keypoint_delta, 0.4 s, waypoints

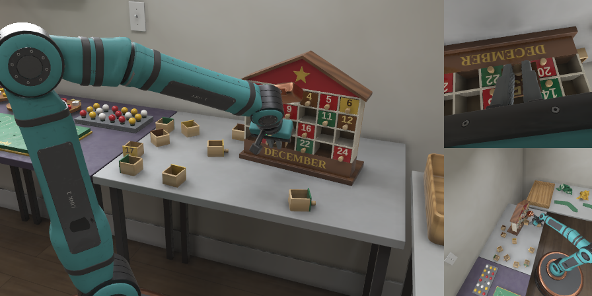R 160 540 1176, 22 75 62, -94 -1 34, 13. Base. Camera 671, 0 43 90, 100 -1 0

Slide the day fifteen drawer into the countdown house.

R488492512518497491530498496 B500500500
